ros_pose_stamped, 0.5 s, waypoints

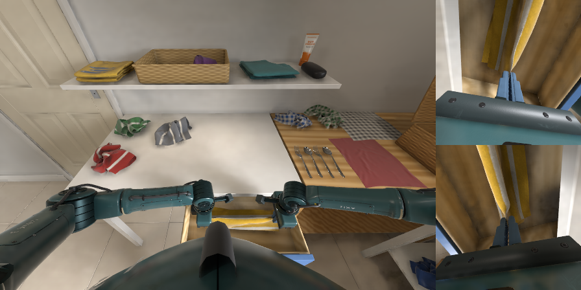R 356 -223 786, 7 0 -100, 100 0 7, 4. L 359 45 786, 7 1 -100, -100 -1 -7, 3. Base. Head 0 43. Camera 112 0 1403, 73 0 -68, 0 -100 0
right_pose: {position: {x: 0.3559, y: -0.2233, z: 0.7856}, orientation: {x: 0.705, y: 0.708, z: 0.024, w: 0.023}}
right_gripper: {position: 0.0044}
left_pose: {position: {x: 0.3586, y: 0.0454, z: 0.7862}, orientation: {x: -0.712, y: 0.702, z: -0.022, w: 0.026}}
left_gripper: {position: 0.0027}
base: {forward: 0.0000, left: 0.0000, turn_left: 0.000}
head: {pan: 0.000, tilt: 0.750}

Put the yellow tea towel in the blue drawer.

right_pose: {position: {x: 0.3166, y: -0.2238, z: 0.7559}, orientation: {x: 0.704, y: 0.707, z: 0.043, w: 0.042}}
right_gripper: {position: 0.0063}
left_pose: {position: {x: 0.3189, y: 0.0457, z: 0.7552}, orientation: {x: -0.711, y: 0.701, z: -0.042, w: 0.046}}
left_gripper: {position: 0.0053}
base: {forward: 0.0005, left: 0.0000, turn_left: 0.000}
head: {pan: 0.002, tilt: 0.748}
